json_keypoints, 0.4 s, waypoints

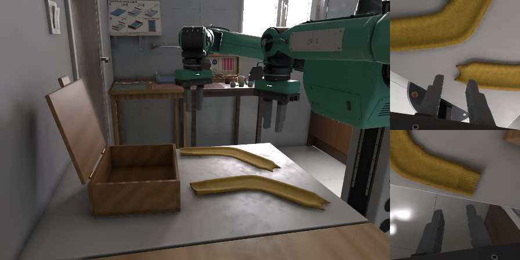R 600 -92 152, -1 -1 -100, 96 26 -1, 30. L 454 139 145, 0 1 -100, 28 -96 -1, 30. Base. Camera 866 763 361, -29 -91 -30, -95 30 1
{"right": {"points": [600.7, -91.1, 272.3, 575.7, -98.4, 152.6, 623.6, -85.4, 152.0]}, "left": {"points": [454.3, 138.4, 265.3, 461.0, 115.0, 145.1, 446.9, 163.2, 145.5]}, "base": [0.0, 0.0, 0.000]}

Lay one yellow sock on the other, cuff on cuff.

{"right": {"points": [643.6, -76.1, 216.3, 618.6, -71.3, 96.4, 667.0, -82.0, 96.1]}, "left": {"points": [419.1, 76.6, 218.4, 427.6, 53.9, 98.2, 408.6, 100.3, 98.6]}}
